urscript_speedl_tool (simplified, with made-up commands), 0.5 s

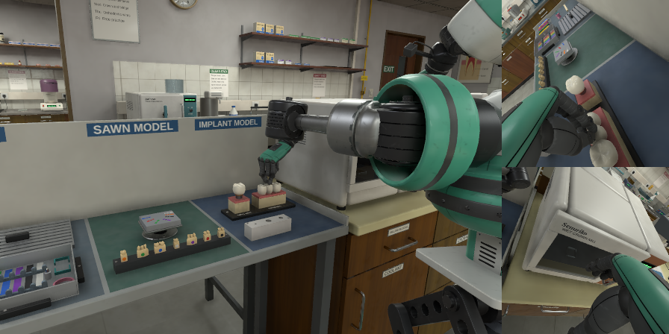R 458 77 929, 0 100 0, -14 0 99, 96, tips 15 -12 123, 21 106 124, 4 106 125, -13 107 122, -28 104 102. L 65 313 1058, -1 100 1, 85 0 53, 0, tips 15 -40 125, 23 -48 125, 6 -48 124, -10 -41 60, -21 -41 54. Base. Camera 411, 0 24 97, 100 -2 0

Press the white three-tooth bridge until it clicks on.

right: speedl(in_tool([0.000, 0.000, 0.000, 0.00, 0.00, 0.00]), a=5)
right: rq_move(0)
right: set_thumb([0.000, 0.000, 0.000])
right: set_index([0.000, 0.000, 0.000])
right: set_middle([0.000, 0.000, 0.000])
right: set_ring([0.000, 0.000, 0.000])
right: set_little([0.000, 0.000, 0.000])
left: speedl(in_tool([0.000, 0.000, 0.009, -0.01, -0.01, 0.00]), a=5)
left: rq_move(255)
left: set_thumb([0.002, -0.022, -0.012])
left: set_index([-0.004, 0.009, -0.006])
left: set_middle([-0.002, 0.011, -0.006])
left: set_ring([0.000, -0.002, -0.006])
left: set_little([-0.002, -0.003, -0.008])
set_base([0.000, 0.000, 0.000])
